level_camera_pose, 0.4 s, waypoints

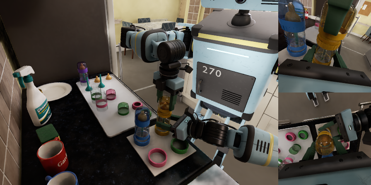R 107 363 522, 1 100 0, 59 0 -81, 57. L 106 450 522, -73 26 63, 65 -1 76, 55. Base. Camera 516, 0 52 86, 100 -1 0
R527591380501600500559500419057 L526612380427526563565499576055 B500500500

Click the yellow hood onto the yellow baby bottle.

R527593380501600500559500419046 L526612380427526563565499576050
